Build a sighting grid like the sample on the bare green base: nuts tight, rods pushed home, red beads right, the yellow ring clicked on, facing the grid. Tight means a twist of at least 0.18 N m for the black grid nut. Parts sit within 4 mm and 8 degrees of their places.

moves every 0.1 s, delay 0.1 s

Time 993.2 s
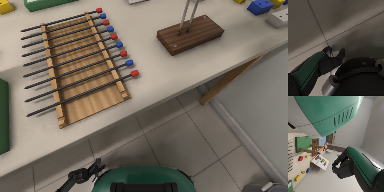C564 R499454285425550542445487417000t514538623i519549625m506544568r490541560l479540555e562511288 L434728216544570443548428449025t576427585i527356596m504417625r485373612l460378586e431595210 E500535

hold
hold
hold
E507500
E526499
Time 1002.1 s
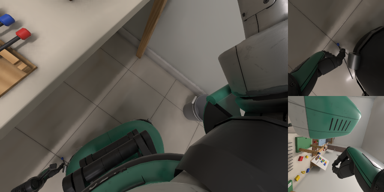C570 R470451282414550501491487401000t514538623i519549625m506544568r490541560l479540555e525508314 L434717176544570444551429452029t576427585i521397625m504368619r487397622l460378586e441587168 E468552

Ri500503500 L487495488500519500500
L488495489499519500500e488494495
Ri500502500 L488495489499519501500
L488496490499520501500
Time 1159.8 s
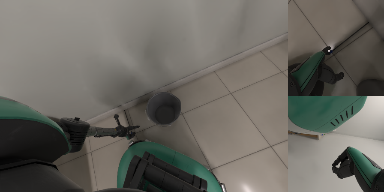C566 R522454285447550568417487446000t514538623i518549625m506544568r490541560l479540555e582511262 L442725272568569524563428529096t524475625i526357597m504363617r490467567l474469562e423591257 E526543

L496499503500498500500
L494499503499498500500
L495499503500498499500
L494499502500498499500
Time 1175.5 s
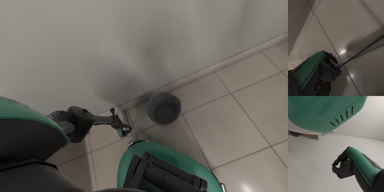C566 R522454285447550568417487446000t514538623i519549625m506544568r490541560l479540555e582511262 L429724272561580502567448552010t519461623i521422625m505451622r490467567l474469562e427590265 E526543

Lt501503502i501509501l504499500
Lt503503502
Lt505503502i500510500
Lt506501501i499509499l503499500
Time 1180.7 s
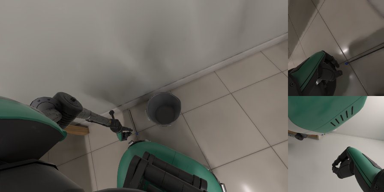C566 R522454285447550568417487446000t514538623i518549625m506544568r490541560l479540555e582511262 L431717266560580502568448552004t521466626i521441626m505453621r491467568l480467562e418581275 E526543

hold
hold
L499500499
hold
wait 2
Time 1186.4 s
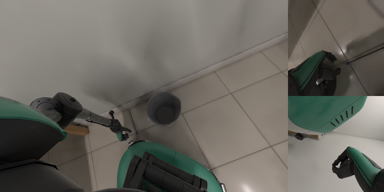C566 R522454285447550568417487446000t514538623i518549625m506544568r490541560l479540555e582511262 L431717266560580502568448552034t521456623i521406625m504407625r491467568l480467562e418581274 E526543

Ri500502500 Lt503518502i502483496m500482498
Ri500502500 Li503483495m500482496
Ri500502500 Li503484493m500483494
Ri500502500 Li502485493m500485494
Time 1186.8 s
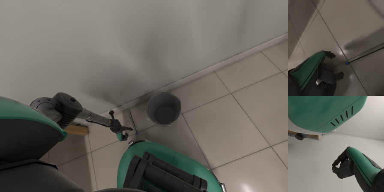C566 R522454285447550568417487446000t514538623i518549625m506544568r490541560l479540555e582511262 L431717266560580502568448552072t524474625i523389621m504385623r491467568l480467562e418581274 E526543

Ri500502500 Li502486492m500488496
Li501488492m500493498
Li501491493m500495499
Li501490492m500495498
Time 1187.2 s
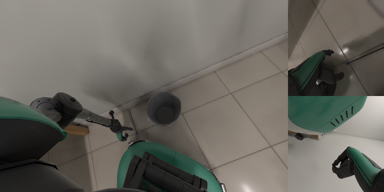C566 R522454285447550568417487446000t514538623i518549625m506544568r490541560l479540555e582511262 L431717266560580502568448552089t524475625i525372612m504370617r491467568l480467562e418581274 E526543

Li501491491m500495498
Li501491491m500495498
Li501492491m500495498
Lm500496498
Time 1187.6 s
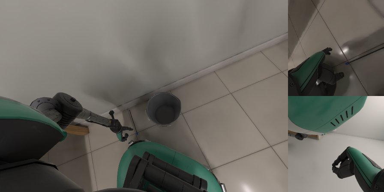C566 R522454285447550568417487446000t514538623i518549625m506544568r490541560l479540555e582511262 L431717266560580502568448552096t524475625i526361601m504364615r491467568l480467562e418581274 E526543

hold
Lm500499500
hold
hold
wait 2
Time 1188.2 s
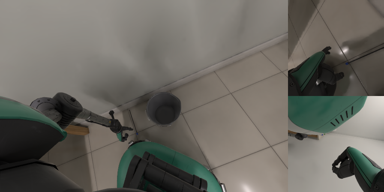C566 R522454285447550568417487446000t514538623i518549625m506544568r490541560l479540555e582511262 L431717266560580502568448552096t524475625i527357597m504360614r491467568l480467562e418581274 E526543

hold
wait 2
L502500501501500500500
L505501501502500499500
L509503501504501498500
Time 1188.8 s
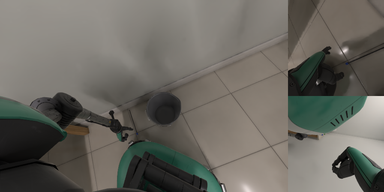C566 R522454285447550568417487446000t514538623i518549625m506544568r490541560l479540555e582511262 L431717266560580502568447552096t524475625i527357597m504360614r491467568l480467562e418581274 E526543

L512504501506501498500
L516505503507501497500
L519506503508501497500
L520507502509502496500
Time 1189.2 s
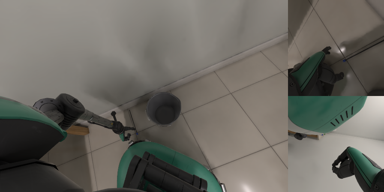C566 R522454285447550568417487446000t514538623i518549625m506544568r490541560l479540555e582511262 L436719267563577507566442547096t524475625i527357597m504360614r491467568l480467562e419583273 E526543

L521507503510502496500
L521507502509502496500
L521506503509501496500
L517506502508501497500
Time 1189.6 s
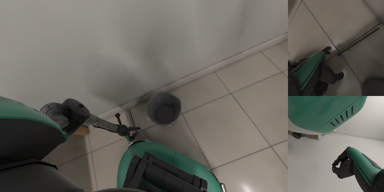C566 R522454285447550568417487446000t514538623i518549625m506544568r490541560l479540555e582511262 L445722268567572515564433537096t524475625i527357597m504360614r491467568l480467562e423586270 E526543

L514505502507501498500
L510503502505501498500
L506502501
hold
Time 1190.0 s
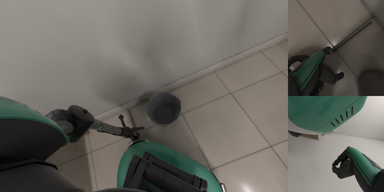C566 R522454285447550568417487446000t514538623i518549625m506544568r490541560l479540555e582511262 L452724269570568521562427529096t524475625i527357597m504360614r491467568l480467562e425589265 E526543

L501500500501500500500
hold
hold
L507503502500500499500
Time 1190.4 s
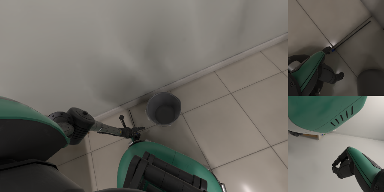C566 R522454285447550568417487446000t514538623i518549625m506544568r490541560l479540555e582511262 L452724269571567521562426528096t524475625i527357597m504360614r491467568l480467562e426590264 E526543

L504507502e502509471
L500509502500500500500e507511466
L492509499e512510472
L496507498500500501500e516507483
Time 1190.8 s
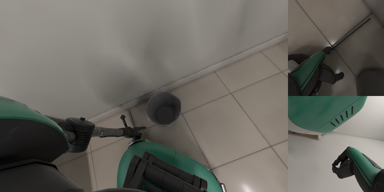C566 R523454285447550568417487446000t514538623i518549625m506544568r490541560l479540555e582511262 L453726270571567521561426528096t524475625i527357597m504361614r491467568l480467562e427593255 E526543

L498505498
Ri500503500 L500503500
Rt501502499i500503500 L500502500
Ri500502500 L501501500
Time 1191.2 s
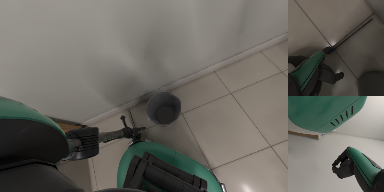C566 R522454285447550568417487446000t514538623i518549625m506544568r490541560l479540555e582511262 L452729270571567521562426528096t524475625i527357597m504361614r491467568l480467562e433595251 E526543

Ri500502500
hold
hold
L501500501
L501500502
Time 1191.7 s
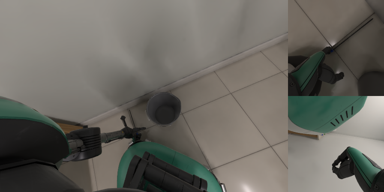C566 R522454285447550568417487446000t514538623i519549625m506544568r490541560l479540555e582511262 L453729270571567521562426528096t524475625i527357597m504361614r491467568l480467562e434595250 E526543

hold
L500499503
Rt501503500 L499499504
L498499505
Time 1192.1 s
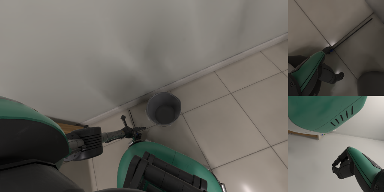C566 R523454285447550568417487446000t514538623i519549625m506544568r490541560l479540555e582511262 L453729270571567521562426528096t524475625i527357597m504361614r491467568l480467562e435595251 E526543

L498500504
Rt501503499 L498500505
L498500505
L498500505
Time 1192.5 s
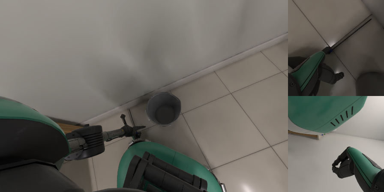C566 R522454285447550568417487446000t514538623i519549625m506544568r490541560l479540555e582511262 L452729272571567521562426528096t524475625i527357597m504361614r491467568l480467562e436596252 E526543

L499500504
L499500504e511501505
L499499502e509500504
L499499502
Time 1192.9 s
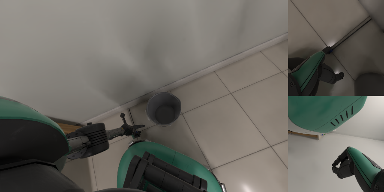C566 R522454285447550568417487446000t514538623i519549625m506544568r490541560l479540555e582511262 L451729274571567521562426528096t524475625i527357597m504361614r491467568l480467562e440596253 E526543

L499499502
hold
hold
hold
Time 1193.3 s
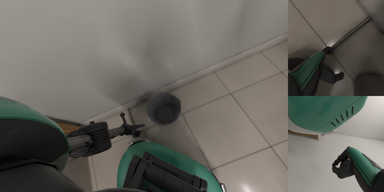C566 R523454285447550568417487446000t514538623i519549625m506544568r490541560l479540555e582511262 L451729275571567521562426528096t524475625i527357597m504361614r491467568l480467562e442596254 E526543

hold
hold
L499500499501500500500
L499501498502500500500e492501495
L499500498503500501500
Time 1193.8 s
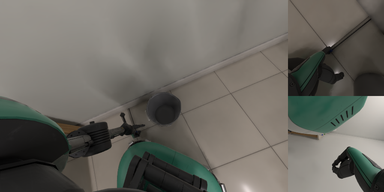C566 R523454285447550568417487446000t514538623i519549625m506544568r490541560l479540555e582511262 L451729275571567522562426528096t524475625i527357597m504361614r491467568l480467562e441596254 E526543

L501500498504500501500e485499492
L502499497504500501500e485499492
Rt501502499 Le489500494
L500499500502500501500
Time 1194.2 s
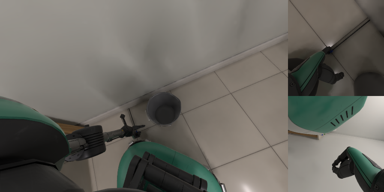C566 R523454285447550568417487446000t514538623i519549625m506544568r490541560l479540555e582511262 L451729274570567525563426524096t524475625i527357597m504361614r491467568l480467562e436596251 E526543

L500499501
L499499501502500500500
L499499502
Lm502500499
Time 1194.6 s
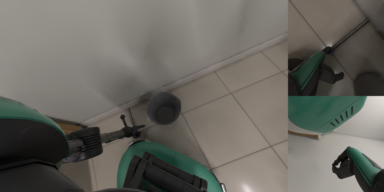C566 R522453285447550568417487446000t514538623i519549625m506544568r490541560l479540555e582510262 L451729274569567526563426522096t524475625i527357597m503361614r491467568l480467562e434595250 E526543

Lm503500499
L500500501501500501500m505500499
Lm506499499
Lm507499500
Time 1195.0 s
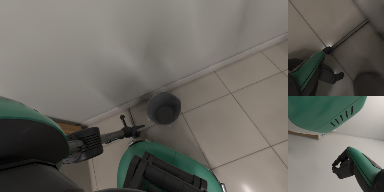C566 R522453285447550568417487446000t514538623i519549625m506544568r490541560l479540555e582510262 L451729274569567527563426522096t524475625i527357597m503361613r491467568l480467562e435596249 E526543

Lm508499501
Rt501503500 Lm508501502
Lm508502502
Lm507503502
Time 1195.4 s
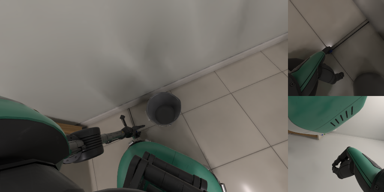C566 R522453285447550568417487446000t514538623i519549625m506544568r490541560l479540555e582510262 L451729274569567527563426523096t524475625i527357597m505360614r491467568l480467562e435596249 E526543

Rt501503499 Lm506502501
Lm505501499
Lm505497496
Lm504496494
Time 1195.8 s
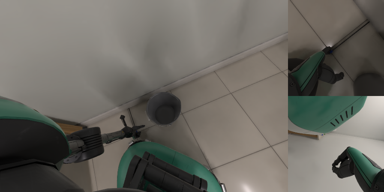C566 R522453285447550568417487446000t514538623i519549625m506544568r490541560l479540555e582510262 L451729274569568527563426523096t524475625i527357597m505362615r491467568l480467562e435596250 E526543

Lm503495495
hold
Lm503501502
Lm503506507
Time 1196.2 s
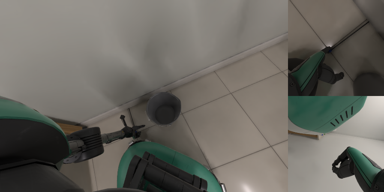C566 R522453285447550568417487446000t514538623i519549625m506544568r490541560l479540555e582510262 L451729274569567527563426523096t524475625i527357597m504357610r491467568l480467562e435596250 E526543

hold
Lm504506506
Lm505506505
Lm506503502
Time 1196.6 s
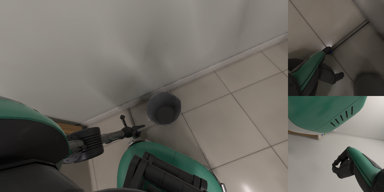C566 R522453285447550568417487446000t514538623i519549625m506544568r490541560l479540555e582510262 L451729274569567527563426523096t524475625i527357597m503362616r491467568l480467562e435596250 E526543

Lm506499498
Lm507494494
Lm507494494
L499499502m506494493
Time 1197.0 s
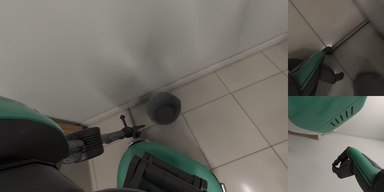C566 R522453285447550568417487446000t514538623i519549625m506544568r490541560l479540555e582510262 L451729274569567527563426523096t524475625i527357597m504363616r491467568l480467562e435596249 E526543

Lm506495493
Lm506496496
Lm505499500
Lm505506507
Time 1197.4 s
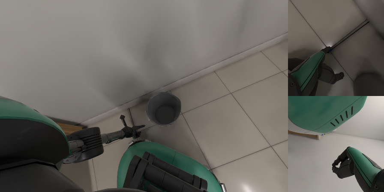C566 R522453285447550568417487446000t514538623i519549625m506544568r490541560l479540555e582510262 L451729274569567527563426523096t524475625i527357597m505356608r491467568l480467562e435596250 E526543

Lm504506507
Lm504506506
Lm504507506
hold
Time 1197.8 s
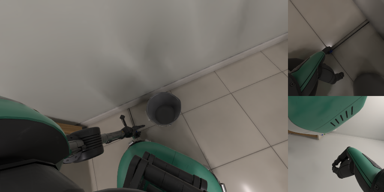C566 R522453285447550568417487446000t514538623i519549625m506544568r490541560l479540555e582510262 L451729274569567527563426523096t524475625i527357597m504361614r491467568l480467562e435596250 E526543

Lm505503502
Lm505497497
Lm505494493
hold
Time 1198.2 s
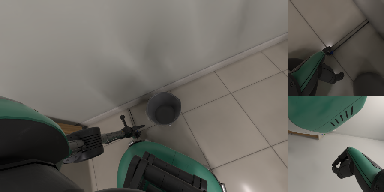C566 R522453285447550568417487446000t514538623i519549625m506544568r490541560l479540555e582510262 L451729274569567527563426523096t524475625i527357597m504366618r491467568l480467562e435596250 E526543

Lm506493493
Lm506493493
Lm506494496
Lm506501503
